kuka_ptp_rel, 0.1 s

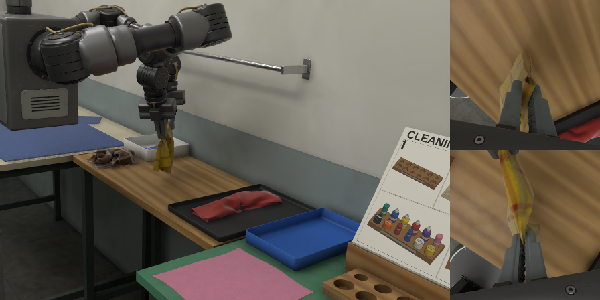R joints 105 14 -110 125 -63 -18 -27, 460 -60 178, 30 19 -93, 70 -71 8, 4. L joints 100 5 -105 86 -70 11 37, 540 21 178, 1 -11 -99, 70 -70 9, 10. Torso joints 745. Base. Camera -415 -1451 598, 61 74 -27, 78 -62 5

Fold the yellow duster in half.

R: PTP_REL {A1 0.02, A2 -0.27, A3 0.02, A4 -0.17, A5 -0.07, A6 0.10, A7 0.12}
R: GRIP(0.0)
L: PTP_REL {A1 -0.02, A2 0.24, A3 0.01, A4 0.18, A5 0.07, A6 -0.04, A7 -0.06}
L: GRIP(5.6)
SET_base({forward 0.0, left 0.0, turn_left 1.25})
